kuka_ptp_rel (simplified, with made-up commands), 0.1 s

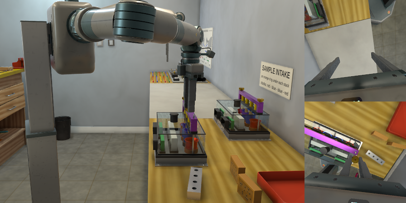R joints 74 91 -81 130 85 -84 -132, 384 -483 221, 0 0 -100, -15 -99 0, 27. L joints 111 28 -123 66 116 -78 93, 750 275 327, 0 0 -100, -89 46 0, 128. Torso joints 864. Base. Camera -164 -1388 483, 39 89 -22, 92 -40 0

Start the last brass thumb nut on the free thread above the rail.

R: PTP_REL {A1 0.02, A2 -0.73, A3 0.11, A4 -0.89, A5 0.02, A6 -0.16, A7 -0.18}
R: GRIP(0.3)
